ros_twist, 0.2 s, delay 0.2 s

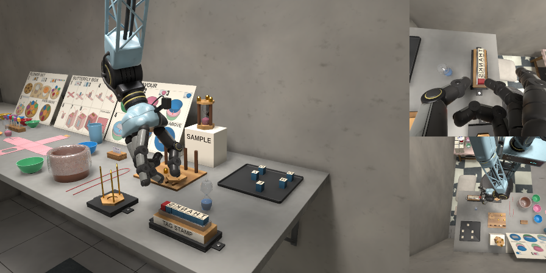R 501 -209 132, 1 -58 -82, -99 -14 8, 29, tips 0 -27 176, 30 91 178, 0 25 178, -30 -25 119. Base. Camera 88 -767 423, 67 69 -29, 71 -70 -1

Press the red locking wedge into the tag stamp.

twist: {linear: {x: 0.007, y: -0.004, z: -0.056}, angular: {x: 0.00, y: 0.00, z: 0.00}}
gripper: {position: 0.029}
thumb: {thumb_x: 0.000, thumb_y: 0.000, thumb_z: 0.000}
index: {index_x: 0.000, index_y: 0.000, index_z: 0.000}
middle: {middle_x: 0.000, middle_y: 0.000, middle_z: 0.000}
ring: {ring_x: 0.000, ring_y: 0.000, ring_z: 0.000}
cmd_vel: {linear: {x: 0.000, y: 0.000}, angular: {z: 0.00}}
